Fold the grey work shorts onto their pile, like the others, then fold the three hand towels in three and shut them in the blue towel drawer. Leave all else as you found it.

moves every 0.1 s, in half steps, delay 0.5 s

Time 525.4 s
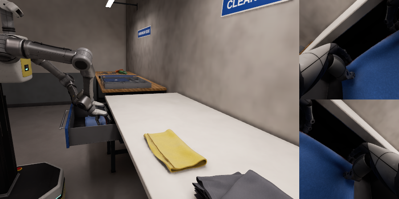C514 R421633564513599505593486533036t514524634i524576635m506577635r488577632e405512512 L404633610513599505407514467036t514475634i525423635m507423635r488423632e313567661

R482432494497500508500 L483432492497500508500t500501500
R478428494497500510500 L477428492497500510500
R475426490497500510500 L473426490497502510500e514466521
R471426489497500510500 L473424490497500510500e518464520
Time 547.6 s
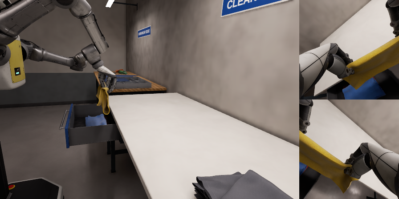C514 R439557517492600497594509533003t516535634i526555636m504554636r488552631e414445443 L423557563492600497406492467004t516466635i528446635m510444638r488447632e354527623

Rt504532487 Lt504465486 B497545500
Rt504532487 Lt504465486 B498539500
Rt504532487 Lt504465486 B498534500
Rt504532487 Lt504465486 B499529499
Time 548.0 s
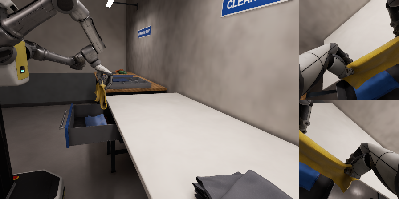C514 R429557541492600497594509533003t516535634i526555636m504554636r488552631e404445467 L414557587492600497406492467004t516466635i528446635m510444638r488447632e344527647

Rt504532487 Lt504465486 B499522499
Rt504532487 Lt504465486 B499515500
Rt504532487 Lt504465486 B499509500
Rt504532487 Lt504465486
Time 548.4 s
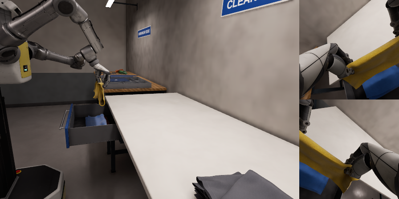C514 R422557558492600497594509533003t516535634i526555636m504554636r488552631e396445485 L406557603492600497406492467004t516466635i528446635m510444638r488447632e336527665

Rt504532487 Lt504465486
Rt504532487 Lt504465486
Rt504532487 Lt504465486
Rt504532487 Lt504465486
